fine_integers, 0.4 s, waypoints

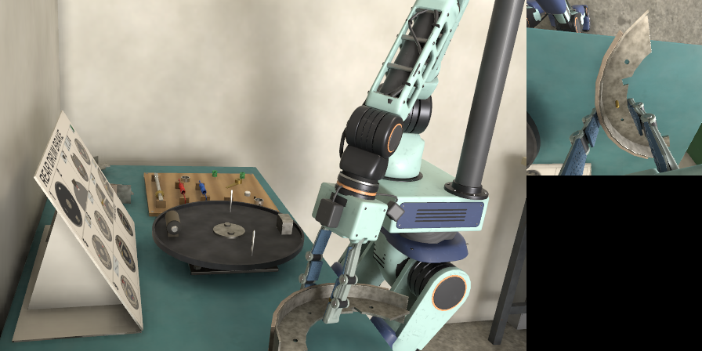R 319 358 69, 20 7 -98, -34 94 0, 53. Base. Camera 631 1041 514, -26 -91 -32, -96 25 9
31887,35845,6851,-5028,28835,536,5261,0,0,0

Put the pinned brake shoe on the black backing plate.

33435,32448,10598,-11753,26968,1250,3706,-11,-7,0
